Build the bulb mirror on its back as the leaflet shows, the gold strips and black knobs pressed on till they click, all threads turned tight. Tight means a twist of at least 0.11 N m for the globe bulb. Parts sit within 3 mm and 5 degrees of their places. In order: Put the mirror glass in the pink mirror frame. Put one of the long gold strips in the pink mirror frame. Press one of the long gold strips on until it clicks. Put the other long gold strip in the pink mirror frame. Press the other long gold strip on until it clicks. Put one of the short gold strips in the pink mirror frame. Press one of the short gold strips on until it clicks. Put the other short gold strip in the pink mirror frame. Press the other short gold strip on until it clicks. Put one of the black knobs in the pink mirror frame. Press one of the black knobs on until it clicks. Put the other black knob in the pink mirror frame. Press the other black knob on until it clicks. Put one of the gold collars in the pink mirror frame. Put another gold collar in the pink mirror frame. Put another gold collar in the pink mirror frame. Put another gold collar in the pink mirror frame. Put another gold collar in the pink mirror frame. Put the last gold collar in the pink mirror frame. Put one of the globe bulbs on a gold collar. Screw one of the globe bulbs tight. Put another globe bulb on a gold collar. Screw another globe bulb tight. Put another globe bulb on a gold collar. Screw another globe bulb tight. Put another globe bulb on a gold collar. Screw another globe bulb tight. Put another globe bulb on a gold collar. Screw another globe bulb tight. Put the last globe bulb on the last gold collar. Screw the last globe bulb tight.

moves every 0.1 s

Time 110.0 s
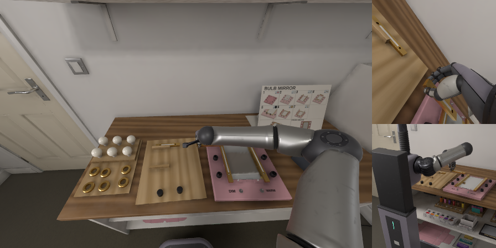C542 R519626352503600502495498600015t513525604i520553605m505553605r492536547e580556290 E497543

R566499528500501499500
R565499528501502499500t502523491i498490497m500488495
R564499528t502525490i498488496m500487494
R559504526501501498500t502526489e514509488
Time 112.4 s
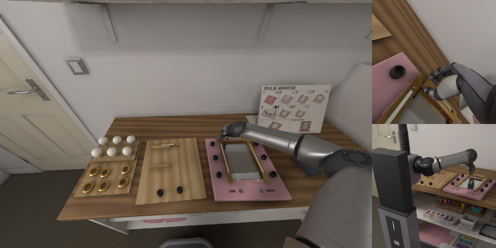C542 R555634367505600502498498600014t513526604i520553605m505553605r492536547e590563283 E497543

R498499499t502520493
R498500500500500499500
R498501501500500497500
R499503501
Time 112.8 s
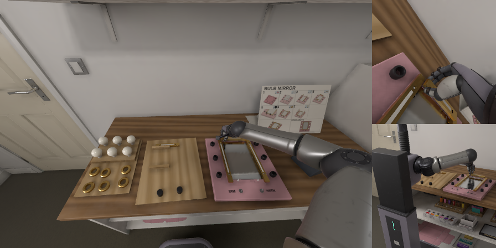C542 R554634367506600502498498600015t513526604i520553605m505553605r492536547e589563283 E497543

R499504500
R499505499
R499505499
hold
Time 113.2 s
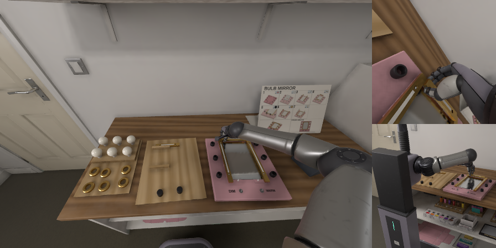C542 R554636367508600502498498600015t513526604i520553605m505553605r492536547e589563284 E497543

hold
hold
hold
R499501499t501515495i499494498m500492496
R499502499t500505499i500498500m500497499
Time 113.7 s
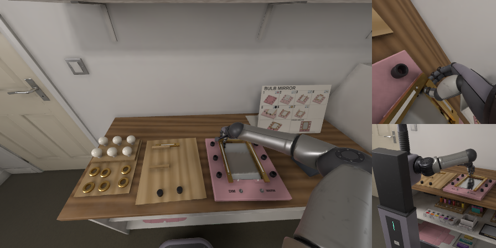C542 R554637367507600502498498600015t513526604i520553605m505553605r492536547e589563284 E497543

Rt500499500i500501500m500501500
R499499500t500498500i500502500m500502500
R500493500t500497500i500503500m500503500
R501487501t500501500i500500499m499500500
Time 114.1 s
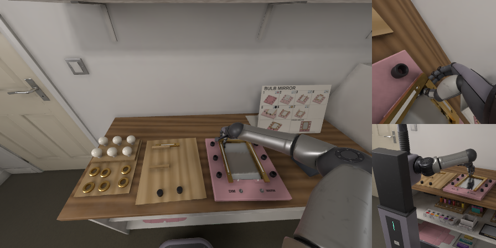C542 R554636367508600502498498600021t512523605i520556605m505556605r492536547e589563284 E497543

R508487503500500501500t500495500i500504500m500504500
R516490506499500503500t500493500i500506501m500507500r500499504
R523494509499500504500i500506501r500498505
R526496510499500504500r500498506
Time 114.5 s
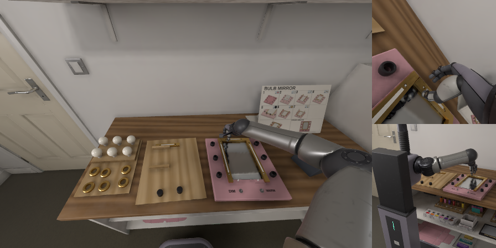C542 R560633370504600501498499600032t512517605i520561605m505562605r492534551e590563283 E497543

R527498511500500504500r500499505
R526499510500501504500i500501500
R521501508
R514505505500500502500r500500501
